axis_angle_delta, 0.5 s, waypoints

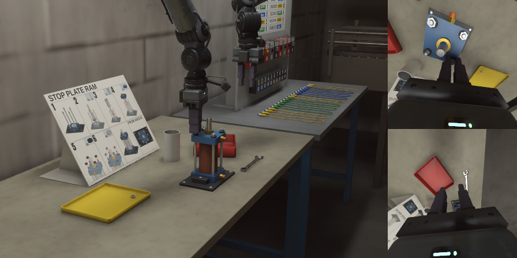R 304 -312 255, 0 0 -100, -100 1 0, 30. L 334 28 168, 0 0 -100, -16 99 0, 12. Base. Camera -311 1336 564, 43 -86 -26, -89 -45 1

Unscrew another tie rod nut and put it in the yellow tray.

left position: 0.0 -0.1 0.0; rotation: -0.01 0.01 1.00 31.4; gripper: 0.8
base: 0.0 0.0 0.0
